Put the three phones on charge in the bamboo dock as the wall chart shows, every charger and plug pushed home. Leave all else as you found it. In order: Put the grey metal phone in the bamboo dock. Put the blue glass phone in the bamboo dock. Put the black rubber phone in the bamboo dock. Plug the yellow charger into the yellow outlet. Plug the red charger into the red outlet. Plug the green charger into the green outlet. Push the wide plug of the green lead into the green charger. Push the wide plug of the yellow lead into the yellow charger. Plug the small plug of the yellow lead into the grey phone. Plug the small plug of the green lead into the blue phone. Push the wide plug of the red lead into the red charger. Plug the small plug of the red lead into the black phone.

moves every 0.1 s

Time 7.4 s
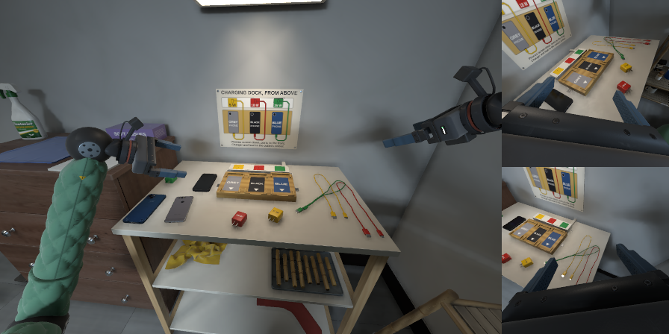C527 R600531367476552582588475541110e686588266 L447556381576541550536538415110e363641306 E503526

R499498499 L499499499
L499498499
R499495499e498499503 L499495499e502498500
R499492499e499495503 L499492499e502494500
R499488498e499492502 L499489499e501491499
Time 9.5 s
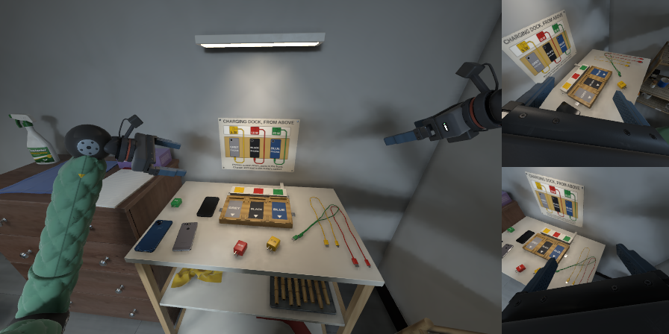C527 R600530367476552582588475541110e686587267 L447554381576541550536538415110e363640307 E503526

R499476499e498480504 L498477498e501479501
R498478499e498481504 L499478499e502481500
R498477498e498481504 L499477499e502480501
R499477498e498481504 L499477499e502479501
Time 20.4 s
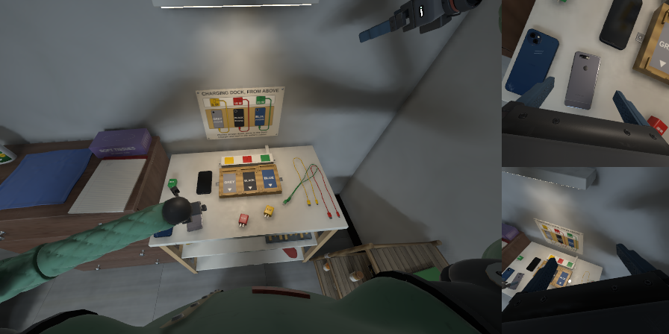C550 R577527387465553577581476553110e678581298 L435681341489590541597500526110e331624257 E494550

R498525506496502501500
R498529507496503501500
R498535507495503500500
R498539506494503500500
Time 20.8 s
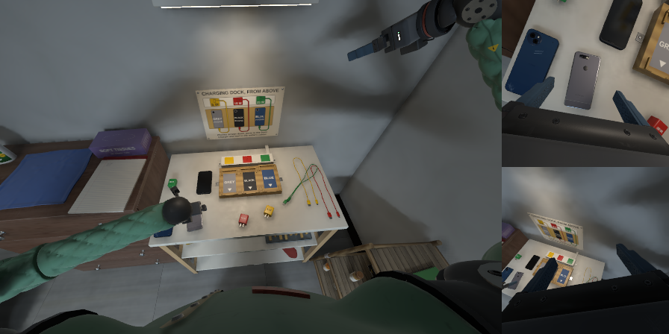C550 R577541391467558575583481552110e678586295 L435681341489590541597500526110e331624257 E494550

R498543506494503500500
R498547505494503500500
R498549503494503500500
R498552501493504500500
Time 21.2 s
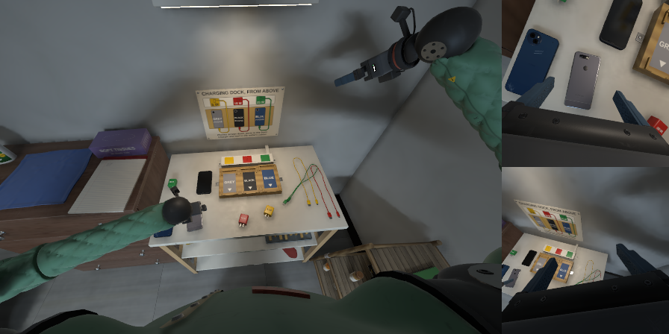C550 R577558394470564571585485550110e678592290 L435681341489590541597500526110e331624257 E494550

R498555499493504500500
R499557497493504500500
R499557494492504500500e496521488
R499557491492503499500e495521488
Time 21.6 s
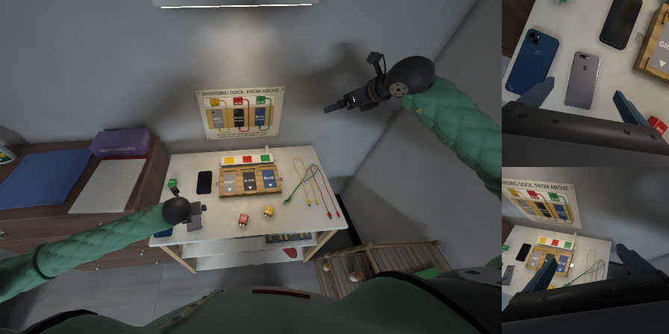C550 R576586394474572564589491546110e678598284 L435681341489590541597500526110e331624257 E494550

R499557488493503499500
R499558486493504499500
R499554484493504499500
R499553482493503499500
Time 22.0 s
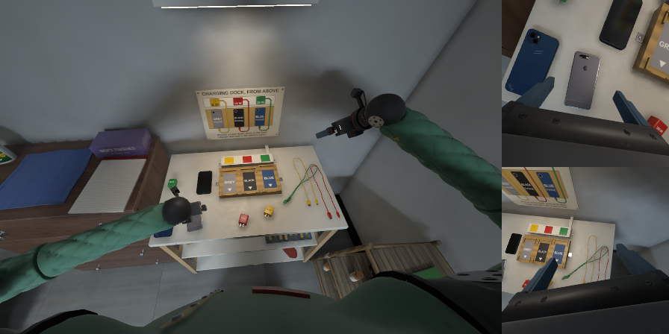C550 R576608390477578559590495542110e677605276 L435681341489590541597500526110e331624257 E494550

R500550481494503499500
R500547480494503499500
R500543479494502499500
R500539480495502499500
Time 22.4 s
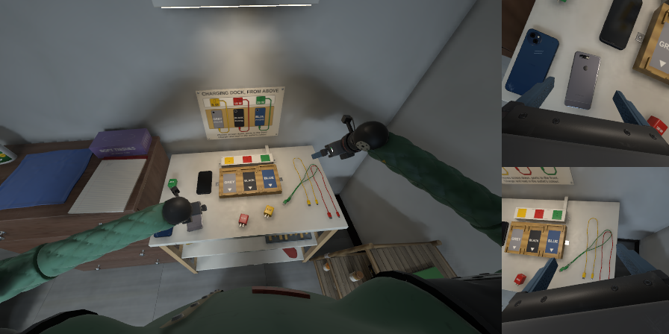C550 R576632381480584551592498539110e677609268 L435681341489590541597500526110e331624257 E494550

R500536480495502499500
R500530481496502499500
R499525483496501500500
R499521485497501500500
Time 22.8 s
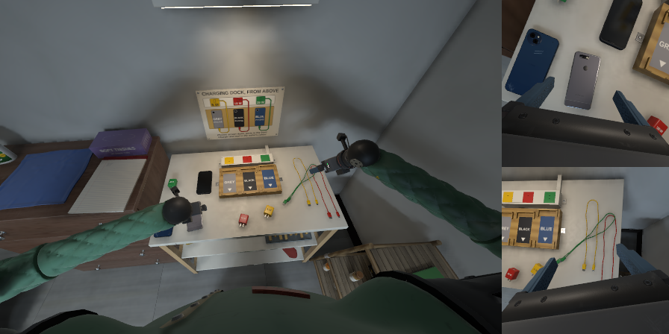C550 R576646374482587546593500537110e677611262 L435681341489590541597500526110e331624257 E494550

R499516488498501499500
R500511490498501499500
R500506493
hold
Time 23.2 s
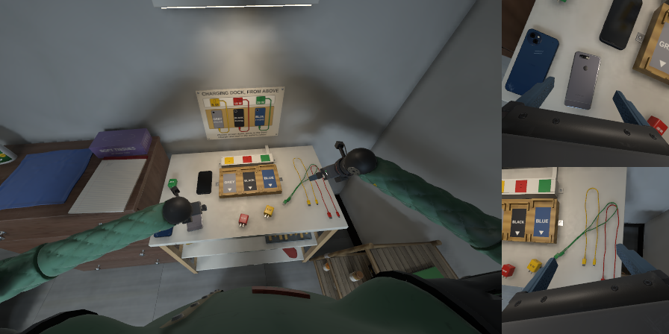C550 R577652370483588544594500535110e677612260 L435681341489590541597500526110e331624258 E494550

R499499498
R499499499
hold
hold
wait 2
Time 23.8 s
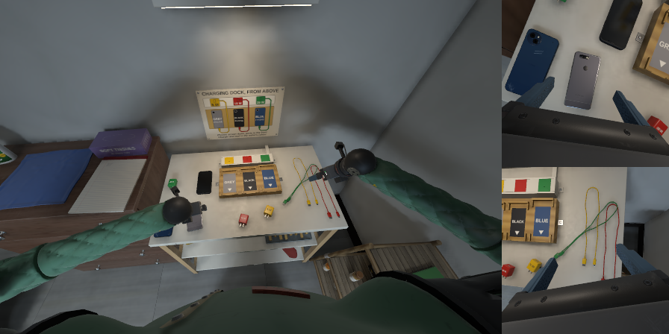C550 R577652370483588544594500535110e677612260 L435681341489590541597500526110e331624258 E494550

R499497498
hold
R499497498
hold
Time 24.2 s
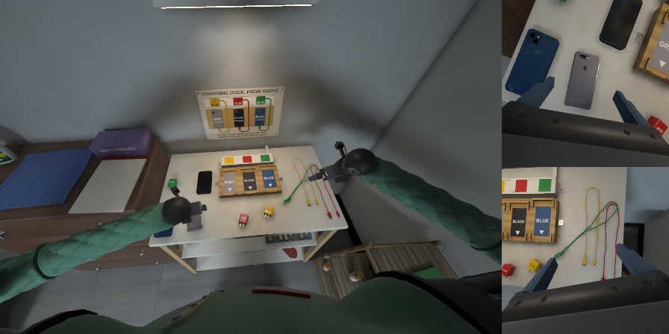C550 R576652369483588544594500535110e677612260 L435681341489590541597500526110e331624258 E494550

hold
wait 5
L499504500500500500478
L498510501
L497519502
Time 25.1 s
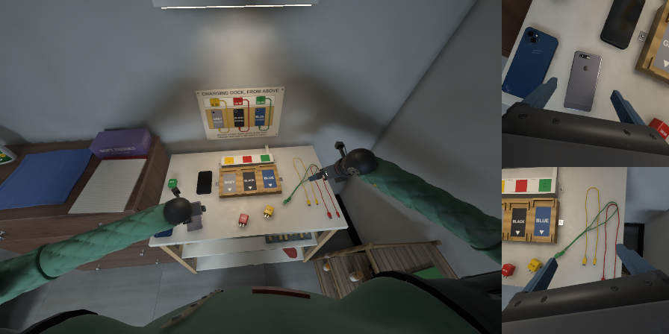C550 R576652369483588544594500535110e677612260 L435684342489591541597500526090e331625257 E494550

L496524503
L495526503
L496523502e501500506
L498518501e498492516
